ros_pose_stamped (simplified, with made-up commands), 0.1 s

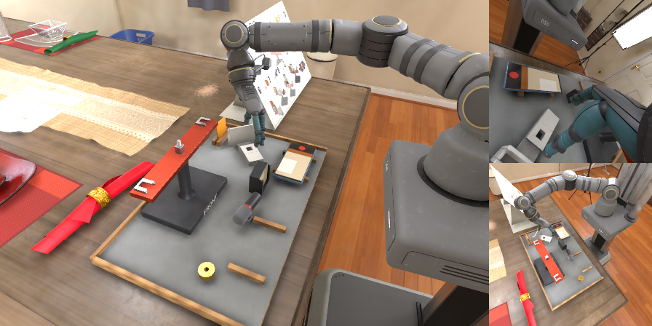R 489 -70 98, 2 -2 -100, -60 80 -3, 81, tips 13 -9 104, 18 87 105, 4 87 105. Base. Camera 319 531 515, 23 -73 -64, -95 -31 2
pose: {position: {x: 0.4885, y: -0.0696, z: 0.0982}, orientation: {x: -0.319, y: 0.948, z: -0.012, w: 0.008}}
gripper: {position: 0.0806}
thumb: {thumb_x: 0.0128, thumb_y: -0.0087, thumb_z: 0.1038}
index: {index_x: 0.0176, index_y: 0.0874, index_z: 0.1048}
middle: {middle_x: 0.0036, middle_y: 0.0874, middle_z: 0.1051}
base: {forward: 0.0000, left: 0.0000, turn_left: 0.000}

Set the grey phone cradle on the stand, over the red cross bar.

pose: {position: {x: 0.4889, y: -0.0731, z: 0.0928}, orientation: {x: -0.331, y: 0.943, z: -0.012, w: 0.008}}
thumb: {thumb_x: 0.0128, thumb_y: -0.0089, thumb_z: 0.1040}
index: {index_x: 0.0175, index_y: 0.0867, index_z: 0.1048}
middle: {middle_x: 0.0037, middle_y: 0.0873, middle_z: 0.1049}
base: {forward: 0.0001, left: 0.0000, turn_left: 0.000}
